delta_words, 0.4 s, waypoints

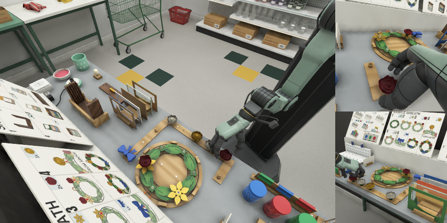R 257 663 347, 5 93 -36, -99 0 -13, 69, tips 19 13 148, 31 101 150, 8 100 150, -13 48 80. Camera 711, 1 76 65, 100 -1 0

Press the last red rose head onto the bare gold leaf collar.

R down 12 cw 1 close 16t500510500i500490500m500490500r500500500
